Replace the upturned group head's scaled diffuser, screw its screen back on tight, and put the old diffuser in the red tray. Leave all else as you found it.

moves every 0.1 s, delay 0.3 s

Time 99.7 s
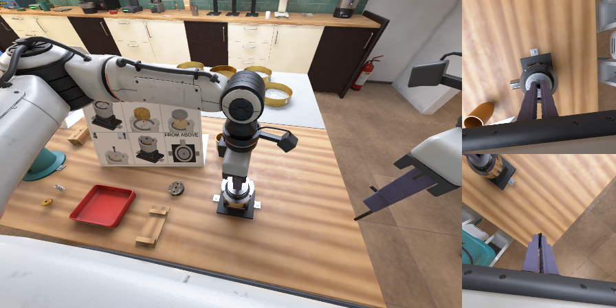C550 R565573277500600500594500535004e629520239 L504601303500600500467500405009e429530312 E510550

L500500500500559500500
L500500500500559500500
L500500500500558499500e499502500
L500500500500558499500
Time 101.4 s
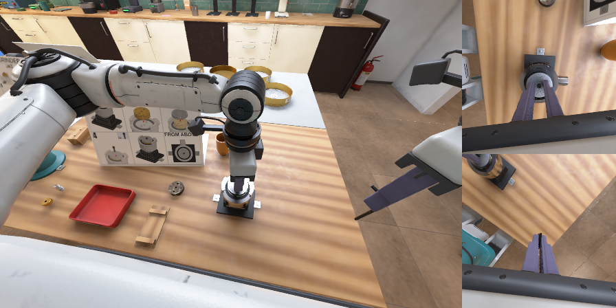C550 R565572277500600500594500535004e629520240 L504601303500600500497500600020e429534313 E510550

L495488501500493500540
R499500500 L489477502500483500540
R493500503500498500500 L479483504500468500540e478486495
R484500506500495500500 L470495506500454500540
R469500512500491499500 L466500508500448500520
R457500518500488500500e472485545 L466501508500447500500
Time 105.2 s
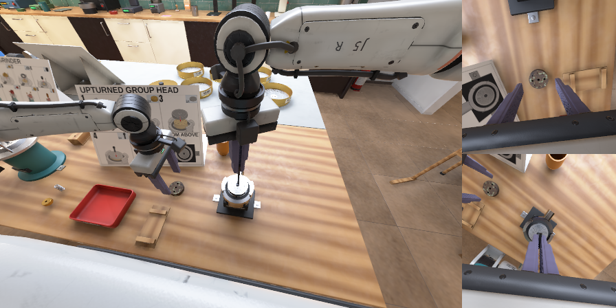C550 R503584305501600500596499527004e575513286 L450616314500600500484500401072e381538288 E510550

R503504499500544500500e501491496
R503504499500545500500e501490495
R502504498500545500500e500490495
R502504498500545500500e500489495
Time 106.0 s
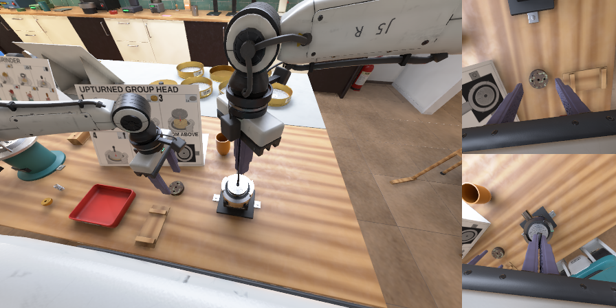C550 R506583304500600499549499413004e576504282 L450616314500600500484500401072e381538288 E510550

R499504497500545499500e493485493
R498501497500544500500e491484492
R498501497500545500500
R498501498500544500500
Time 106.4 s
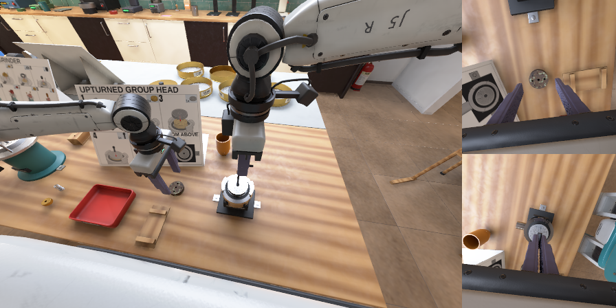C550 R506584303499600500492500400004e576499280 L450616314500600500484500401072e381538287 E510550

R498501498500534500500
R499501499500524500500
R499501500500517500500
R499501500500512500500
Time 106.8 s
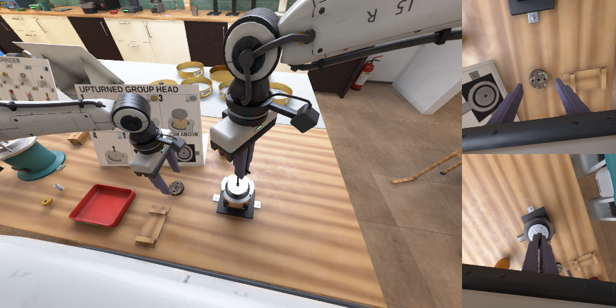C550 R505584301500600500426500433004e572493276 L450616314500600500484500401072e381538287 E510550

R499501500500510500500
R499501500500510500500
R499501500500511500500
R499501500500511500500
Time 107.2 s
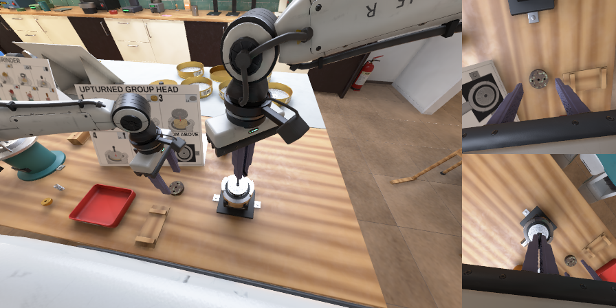C550 R505584301500600500411500454005e571491275 L450616314500600500484500401072e381538287 E510550

R499501500500509500500
R500501500500508500500
R500501500500508500500
R499501500500508500500
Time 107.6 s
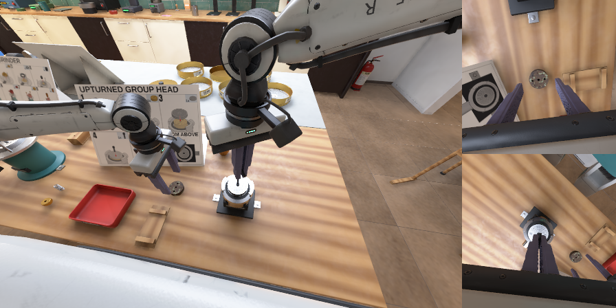C550 R504584301500600500406500467005e570489275 L450616314500600500484500401072e381538287 E510550

R499501500500508500500e495494497
R499501500500508500500
hold
hold
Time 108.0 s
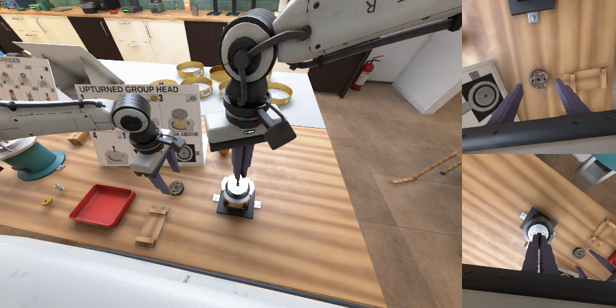C550 R504584301499600500403499475005e569489274 L450616314500600500484500401072e381538287 E510550

hold
R501501500500494500500 L500510500500500500497
R501500501500488500500 L500519501
R501499501500490500500 L500522501
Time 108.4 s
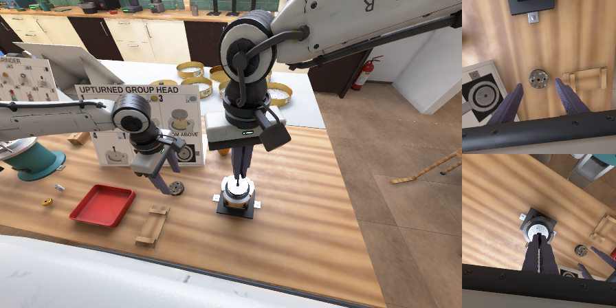C550 R504584301499600500402499481005e568488273 L450616314500600500484500401072e381538287 E510550

R500497500 L500521500500500499500
R500491500 L500518500
R500486500 L499515500
R500485500 L500508500
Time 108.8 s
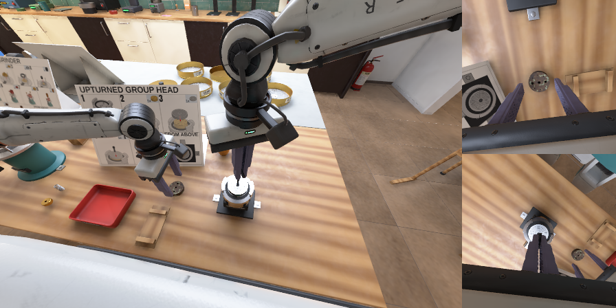C550 R504584301500600500404499471005e569489274 L450621315500600500484500401069e381540288 E510550

R500486500
R500491500
L500500500
hold
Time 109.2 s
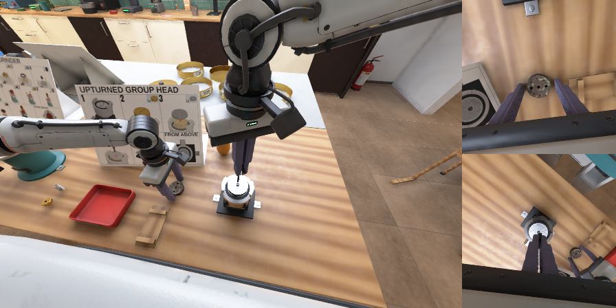C550 R504579301499600500405499469004e570487273 L450629314500600500484500401069e382543288 E510550

hold
L500500500500500500460
L500500500500500500460
L500500500500500500460
L500500500500500500460
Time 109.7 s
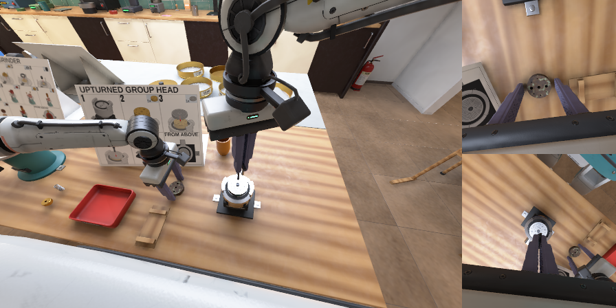C550 R504577301499600500405499469004e571487272 L450629314500600500484500401069e382543288 E510550

L500500500500500500490
L500500500500500500490
L500500500500500500490
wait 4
R498501503501490503500 L500490500
R495502507502478506500 L500477500
R494502511504469510500 L500459501e497482498
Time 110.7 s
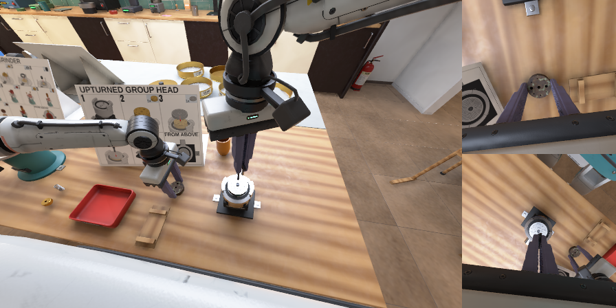C550 R504577301499600500405499469004e570487272 L450629315500600500484500401051e382543288 E510550

R492502513507462512500 L498446499500498500500
R492503513509459512500 L488448496500490500500
R491503513511458512500 L475461492499480500500
R491503514514459511500e524526504 L458478488499467500500
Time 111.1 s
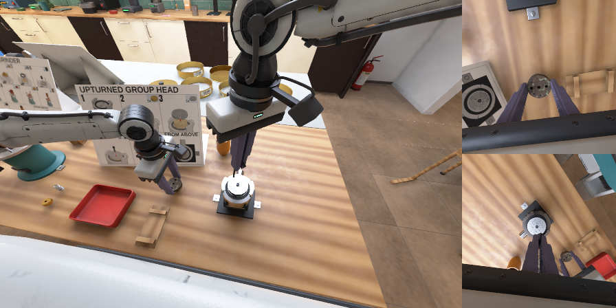C550 R503578303493600501414495449004e576491274 L450622314500600500484500401051e381539287 E510550

R492503514516460511500e521525503 L446491484499457501500
R491502513517461510500 L440497482500452501500
R492502513519461510500 L438499482500450500500
R492502514522462510500 L437500481499449500500
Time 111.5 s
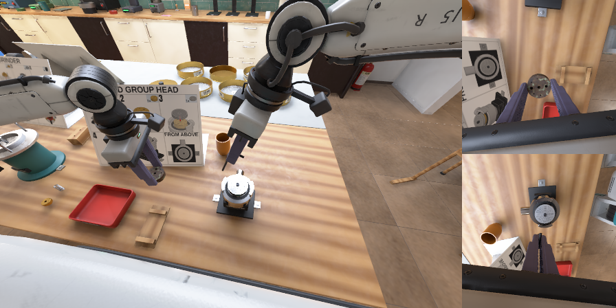C550 R499579310470595506470496405004e587503277 L439601311501600500514500401051e372534275 E510550

R492501513524463510500 L439502481499451501500
R492501513525464509500 L447510484499458501500e498510451
R492501514527466509500 L458519488500466501500
R492502514529467508500 L476527494500481501500
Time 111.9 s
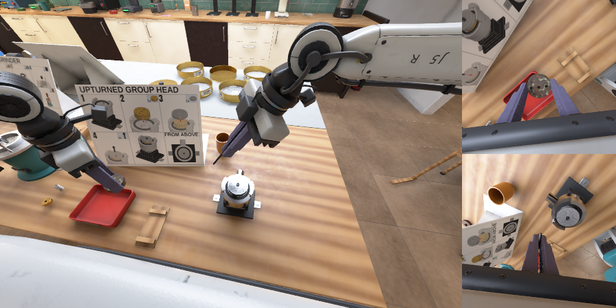C550 R495580316451587509527524407004e596517279 L412601303501600501578499438051e362538246 E510550

R493502513530469508500 L492530497499494501500
R495501511526475507500e506524497 L500519500
R496500508520483505500 L501506501
R497499504511491502500
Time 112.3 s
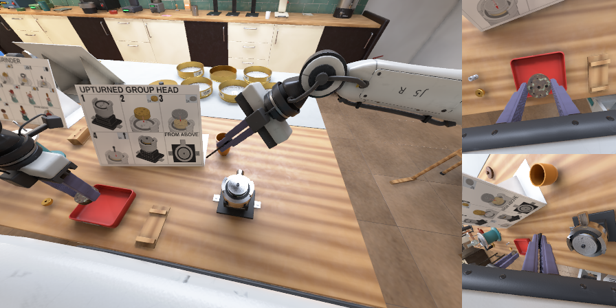C550 R491581322435575512561561449004e602531278 L394609298500600500599500483051e361541230 E510550

R499500501504497500500
hold
hold
L500508500501500500500
